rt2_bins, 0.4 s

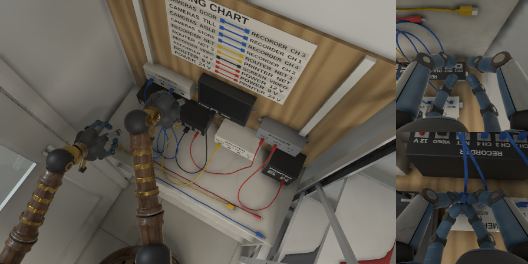R 828 159 244, 68 -1 -73, 50 74 46, 9, tips 0 -17 178, 19 6 177, 1 12 175, -12 -1 174. L 626 354 139, 70 0 -72, -50 71 -49, 34, tips 0 27 179, 27 0 179, 0 -27 179, -27 0 179. Base. Camera 409 -166 1264, 33 17 -93, 48 -88 0

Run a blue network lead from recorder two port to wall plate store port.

0 130 128 128 126 127 130 255 128 128 128 127 128 128 128 127 128 129 128 128 128 128 128 128 128 128 210 128 128 128 128 128 128 128 128 128 128 128 128 128 128 128
